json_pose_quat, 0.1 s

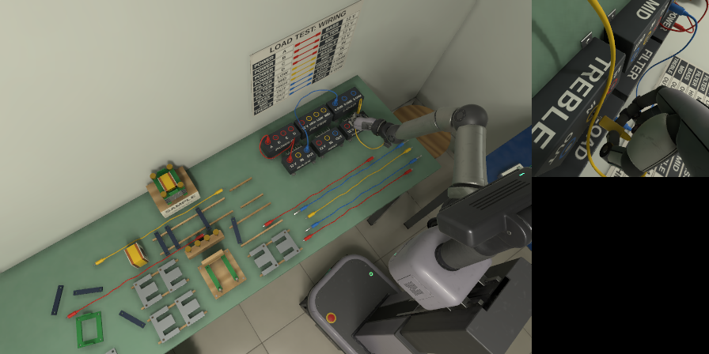R 562 -385 70, 71 -55 -45, 60 80 -4, 2, tips 16 28 90, 16 47 91, 5 37 53, -8 36 47. Base. Camera 232 446 1329, 28 -28 -92, -69 -72 1
{"arm": {"position": [0.562, -0.385, 0.070], "rotation": [0.493, 0.257, 0.811, -0.183], "gripper": 0.002, "thumb": [0.016, 0.028, 0.090], "index": [0.016, 0.047, 0.091], "middle": [0.005, 0.037, 0.053], "ring": [-0.008, 0.036, 0.047]}, "base": [0.000, 0.000, 0.000]}

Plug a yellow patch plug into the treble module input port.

{"arm": {"position": [0.562, -0.386, 0.065], "gripper": 0.000, "thumb": [0.017, 0.032, 0.089], "index": [0.016, 0.043, 0.089]}}
